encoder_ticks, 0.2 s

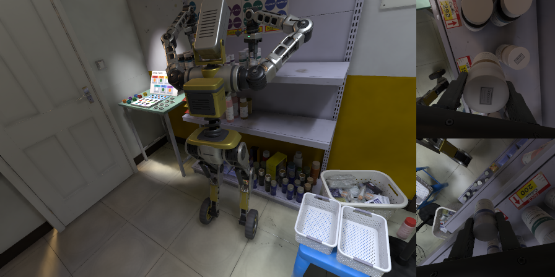R joints 128 38 -86 104 127 -107 -66, 340 -135 1201, 0 0 -100, 66 75 0, 32. L joints 134 32 -110 44 -71 110 66, 527 337 1279, 18 4 -98, 81 -57 12, 56. Torso joints 406. Base. Camera -868 -440 1448, 73 43 -53, 41 -90 -15
3504,2480,1064,3232,3489,828,1297,32,3571,2408,794,2553,1237,3295,2793,56,406,0,0,2048

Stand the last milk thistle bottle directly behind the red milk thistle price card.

3504,2480,1065,3231,3490,828,1297,22,3489,2399,789,2512,1249,3300,2763,46,406,0,0,2048
